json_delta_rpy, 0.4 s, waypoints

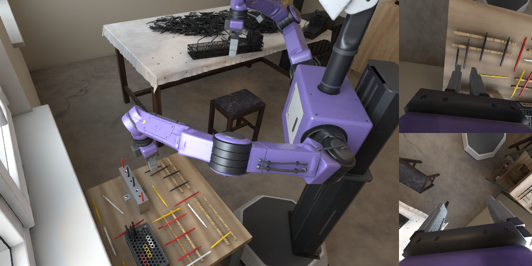R 369 -281 335, 0 0 -100, 0 100 0, 94. L 601 167 63, -12 -7 -99, -66 75 3, 22. Camera 358 795 789, 9 -75 -65, -99 -16 4

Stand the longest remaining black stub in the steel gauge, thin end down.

{"right": {"position": {"x": -0.3, "y": -0.4, "z": 0.0}}, "left": {"position": {"x": -1.4, "y": -5.1, "z": -13.2}, "rotation": {"roll": -5.2, "pitch": 4.1, "yaw": 1.2}}}
